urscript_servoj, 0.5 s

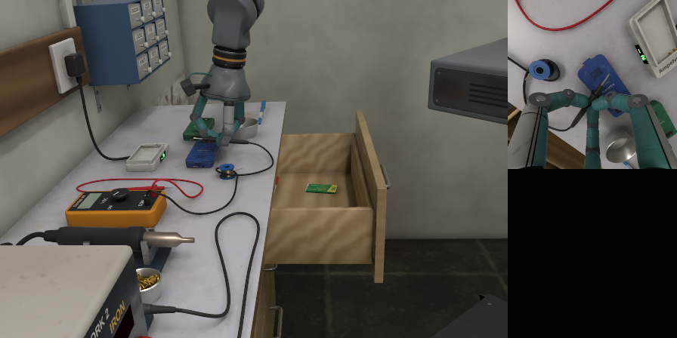R joints -41 58 94 3 18 52, 498 389 222, 13 17 -98, 92 -40 6, 3, tips 0 -15 132, 7 4 131, -5 4 131. Torso joints 541. Camera -267 898 552, 73 -56 -39, -63 -77 -7
servoj([-0.7095, 1.0145, 1.6396, 0.0608, 0.3217, 0.8997])
rq_move(249)
set_thumb([0.000, -0.015, 0.132])
set_index([0.007, 0.004, 0.131])
set_middle([-0.005, 0.004, 0.131])
set_torso([0.541])

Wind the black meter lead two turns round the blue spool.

servoj([-0.7291, 1.0100, 1.6534, 0.3984, 0.3216, 0.1874])
rq_move(255)
set_thumb([0.000, -0.005, 0.126])
set_index([-0.004, -0.003, 0.122])
set_middle([0.006, -0.003, 0.121])
